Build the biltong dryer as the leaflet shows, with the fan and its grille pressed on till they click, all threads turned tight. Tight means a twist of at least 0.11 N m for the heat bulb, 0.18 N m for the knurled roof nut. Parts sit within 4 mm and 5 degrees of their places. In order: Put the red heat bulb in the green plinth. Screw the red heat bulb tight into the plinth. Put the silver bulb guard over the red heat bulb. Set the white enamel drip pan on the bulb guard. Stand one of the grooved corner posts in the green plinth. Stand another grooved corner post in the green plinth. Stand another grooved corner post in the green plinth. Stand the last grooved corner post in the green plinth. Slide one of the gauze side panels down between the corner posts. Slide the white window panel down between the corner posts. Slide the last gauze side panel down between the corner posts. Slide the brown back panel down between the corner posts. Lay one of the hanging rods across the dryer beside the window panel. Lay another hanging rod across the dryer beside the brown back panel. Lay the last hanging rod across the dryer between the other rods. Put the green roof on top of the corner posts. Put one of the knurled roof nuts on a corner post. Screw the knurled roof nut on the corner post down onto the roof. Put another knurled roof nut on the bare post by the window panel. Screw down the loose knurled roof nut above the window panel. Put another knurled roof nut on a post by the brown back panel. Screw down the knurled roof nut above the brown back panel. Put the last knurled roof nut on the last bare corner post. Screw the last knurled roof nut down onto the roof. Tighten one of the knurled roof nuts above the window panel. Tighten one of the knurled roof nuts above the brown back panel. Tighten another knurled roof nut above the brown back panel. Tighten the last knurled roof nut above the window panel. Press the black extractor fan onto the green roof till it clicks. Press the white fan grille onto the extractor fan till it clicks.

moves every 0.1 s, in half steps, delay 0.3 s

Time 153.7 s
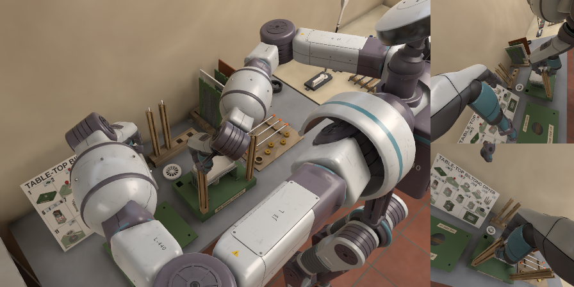C549 R488737433500600503442498581007t524538653i525575655m509556579e552674513 L440703413500600500494500400119t522514652i530370654m506370654e492636291

hold
hold
hold
hold
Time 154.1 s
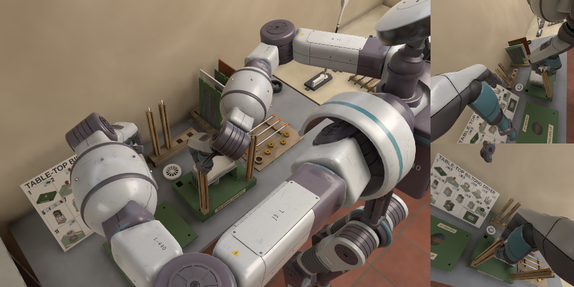C549 R488737433500600503442498581007t524538653i525575655m509556579e552675513 L440703413500600500494500400119t522514652i530370654m506370654e492636292

R500498500
R498496501
R497492503
R497490505
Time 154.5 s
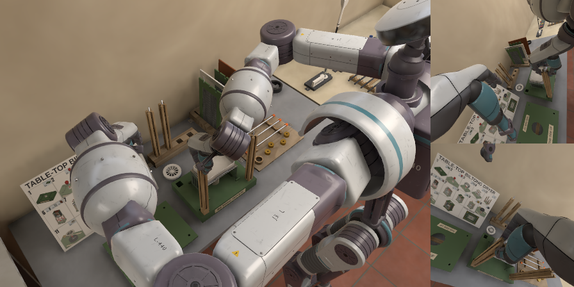C549 R488737433500600503442498581007t523538653i524575655m509556579e552675513 L440703413500600500494500400119t522514652i530370654m506370654e492636291

R497492505
R495494505
R495498505t501520494
R495500505
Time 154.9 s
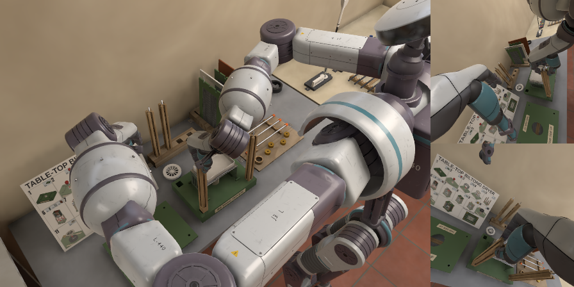C549 R488735434500600503442498581008t523537653i524574655m509556579e552674514 L440703413500600500494500400119t522514652i530370654m506370654e492636292

R497504503
R500506500
hold
hold
